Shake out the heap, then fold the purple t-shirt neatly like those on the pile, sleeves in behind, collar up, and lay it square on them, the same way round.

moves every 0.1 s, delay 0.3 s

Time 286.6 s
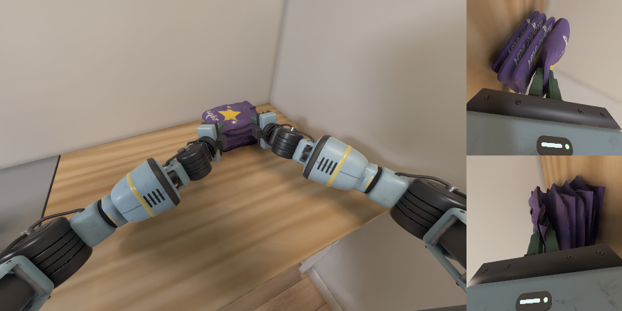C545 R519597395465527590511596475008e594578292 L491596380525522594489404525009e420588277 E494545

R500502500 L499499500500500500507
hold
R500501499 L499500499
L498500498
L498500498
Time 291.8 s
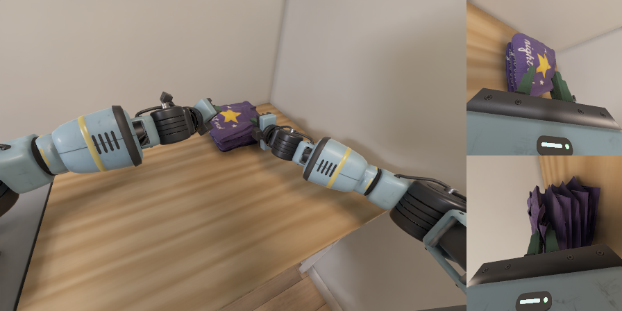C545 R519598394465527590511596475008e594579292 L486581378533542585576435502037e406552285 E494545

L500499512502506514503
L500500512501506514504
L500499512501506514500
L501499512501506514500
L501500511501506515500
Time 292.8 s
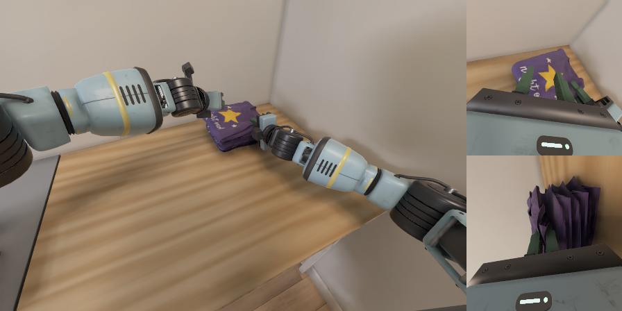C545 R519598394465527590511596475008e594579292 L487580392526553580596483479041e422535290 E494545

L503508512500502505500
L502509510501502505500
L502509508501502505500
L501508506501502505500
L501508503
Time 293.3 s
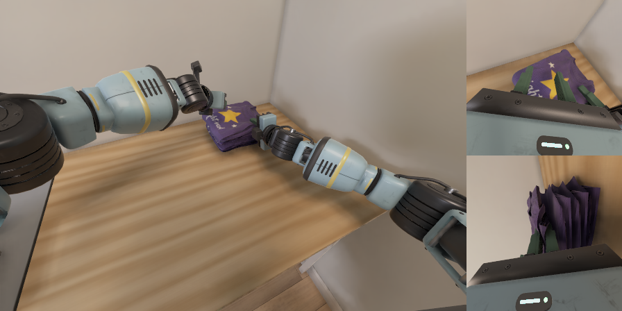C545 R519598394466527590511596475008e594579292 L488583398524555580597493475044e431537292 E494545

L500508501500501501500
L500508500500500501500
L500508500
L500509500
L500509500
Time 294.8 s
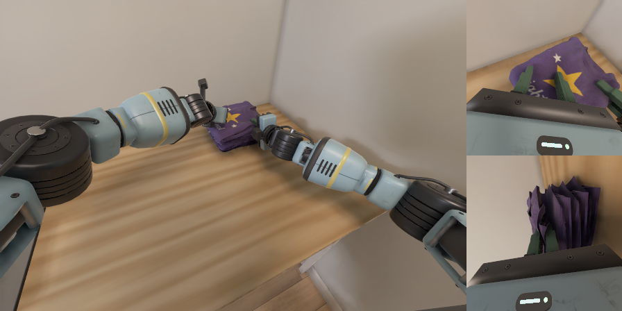C545 R519598394465527590511596475008e594579292 L489596401523556580596500473044e438545293 E494545

hold
R500499501500500500508 L500501500
R500498501500500500510 L500502500
R500498500500500500504 L500503500
R500497500 L500503500
R500497500500500500506
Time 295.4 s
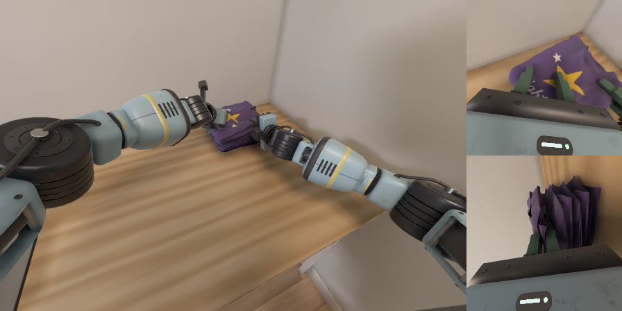C545 R519598394465527590511596475017e594579292 L489598401523556580596500473044e438546293 E494545

R500497500500500500512 L500502500
R500498500
hold
R500499499500501500500
R501499498500502500500
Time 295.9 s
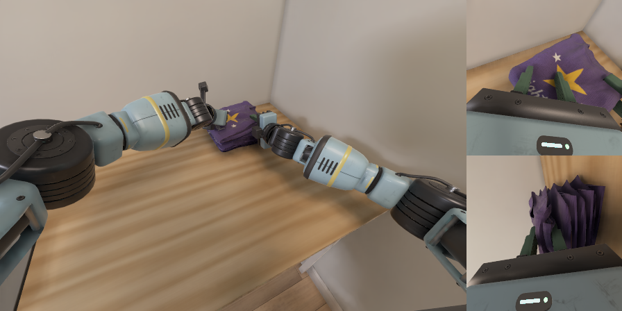C545 R519596394465527590511596475026e595578292 L489599401523556580596500473044e438546293 E494545

R501500496500502500500
R502501494500502500500
R503500493500502500500
R503500493500502500503
R503500492500502500500
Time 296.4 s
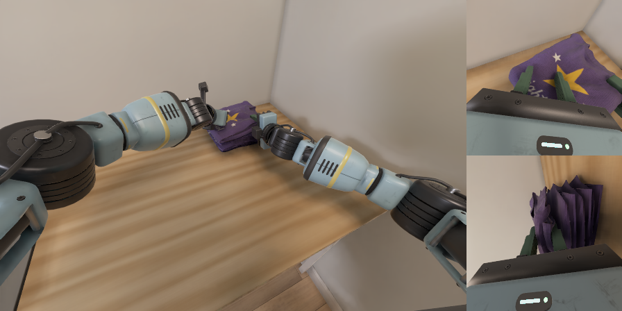C545 R519596393468527591511596475026e595579292 L489599401523556580596500473044e438547293 E494545

R503501491500503500497
R503500491500503500500e505500498
R503500492500502500500e505499499
R503500493500503500500
R502500492500503500500
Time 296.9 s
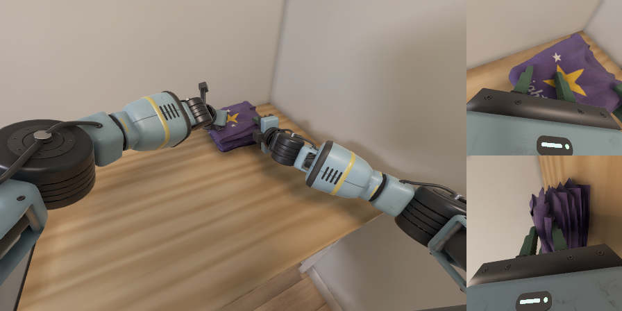C545 R521596389472527592509596474025e597581290 L489599401523556580596500473044e438547293 E494545

R501500491500503500500
R502500491500504500500
R502500491500504500503
R502500491500504500503
R502501492500504500500
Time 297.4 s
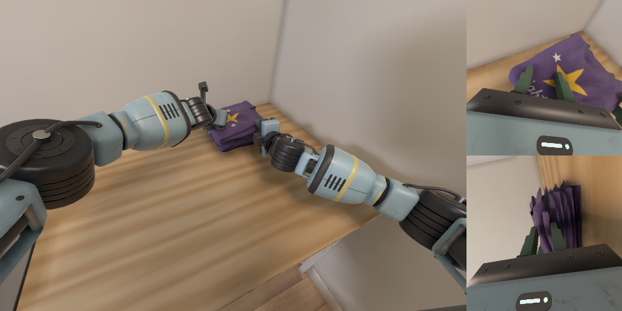C545 R522596384477527593508596474025e599582288 L489598401523556580596500473044e438546293 E494545

R501500492500504500500
R501499494500504500500
R501500495500503500500
hold
hold
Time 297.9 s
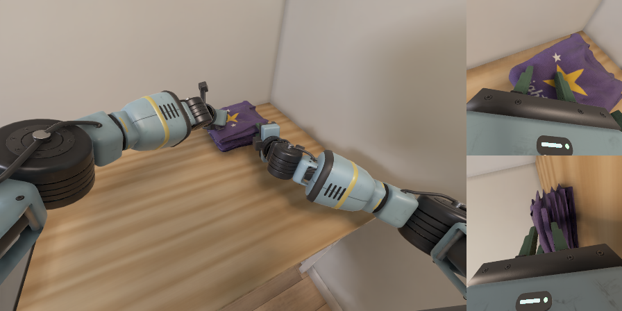C545 R523596380483527595506596474028e598584287 L489598401523556580596500473044e438546293 E494545

R500500500
hold
L500500500
L500497500
L500494500
L499491499
L500489499
L500488499
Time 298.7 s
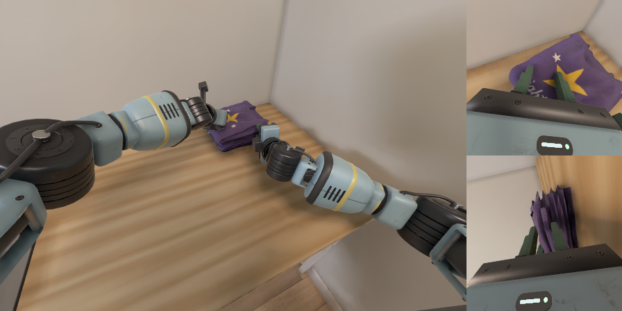C545 R523596378486527595505596473028e598585287 L489598400523556580596500473044e438546293 E494545

L500488499
L499488498
L499489498
L499489497
L499489495500500500503
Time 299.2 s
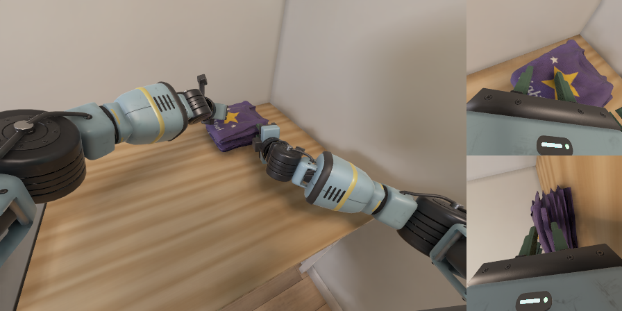C545 R523596378486527595505596473028e598585287 L488593400523556580596500473044e436542293 E494545

L497489493
L497489491
L497488489e487485497
L496489488e487485497
L496490487
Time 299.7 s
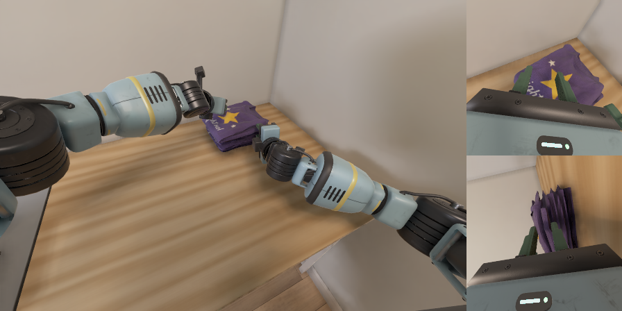C545 R523596378486527595505596473028e598585287 L488586398522556580596500473047e432537292 E494545

L495492486499500500503
L495490487
L496492488
L497493490
L498495492
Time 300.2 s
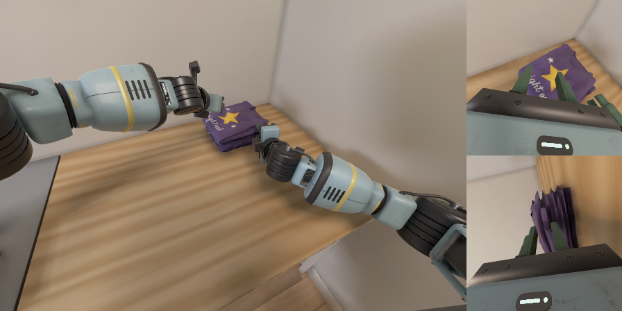C545 R523596378486527595505596473028e598585287 L485580391522556580596500473050e424531290 E494545

L498497495
hold
L500500500
hold
hold
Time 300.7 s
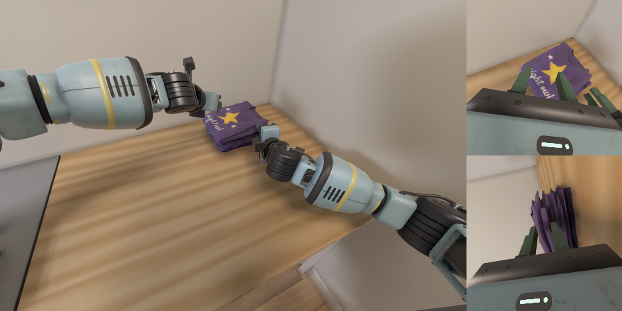C545 R523596378486527595505596473028e598585287 L484577386522556580596500473050e419527289 E494545

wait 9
R499496500500499496500 L498499497500500500503
R497492501500497493500 L497498495500500500504
R495487502500496493500 L495497493
R495485503501496493500 L495498491
R495485503501496492500 L495497491
R495485504500496492503 L495497490500500500504
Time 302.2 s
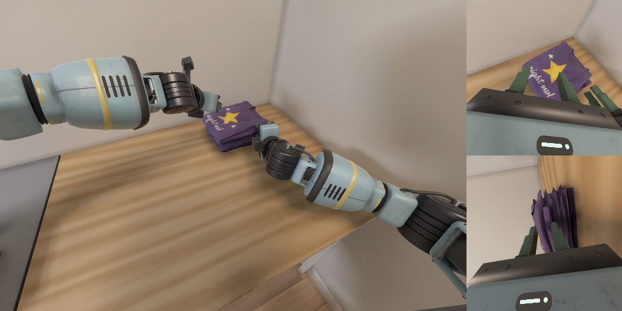C545 R523595378486528595511596474028e598583288 L483577385522556580596500473054e417527288 E494545

R495485505500496493500 L494496489
R495487505501496493500 L493496489
R495490505501496492500 L494496489
R496493506500496492500 L494497489500501500504
R496496506500495490500 L494497489
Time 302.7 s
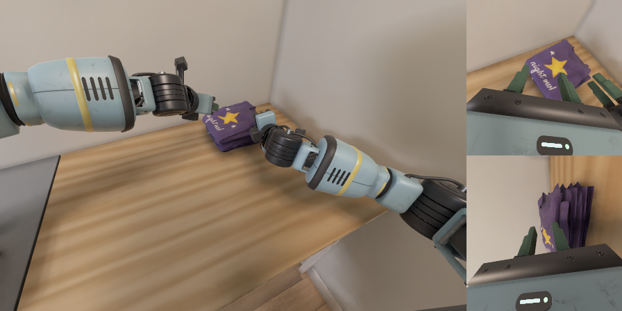C545 R520586380482529594526593476031e598576292 L480575380522556580596500473058e412525286 E494545

R496498507501494488504 L493496489
R496498508501494487500 L494496489
R496498508501494487500 L494497490500500500504
R495499508501493488500 L495498491
R495499509501493488504 L495498493
